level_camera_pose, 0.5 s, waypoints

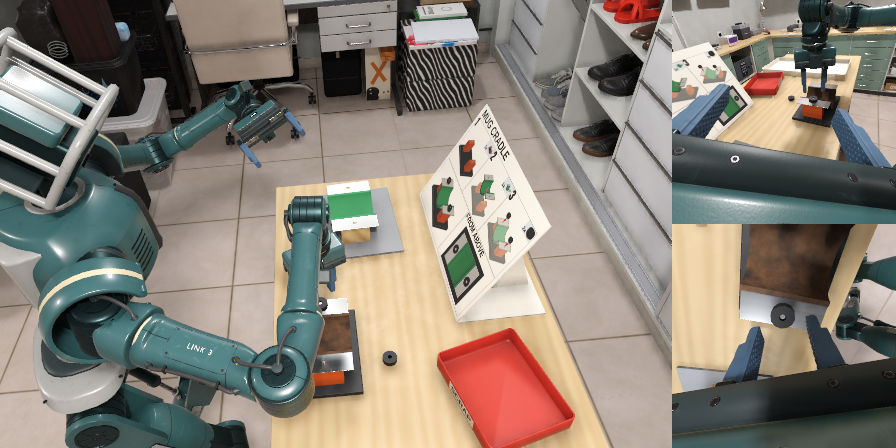R -92 870 728, -1 100 0, -88 -1 -47, 46. L -176 733 1035, 51 7 -86, -83 33 -46, 110. Base. Camera 997, -4 69 73, 100 6 0
R477717432499600500412499453046 L456683509551507414417533454110 B500500500

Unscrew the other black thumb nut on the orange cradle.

R477728432500600500411500454046
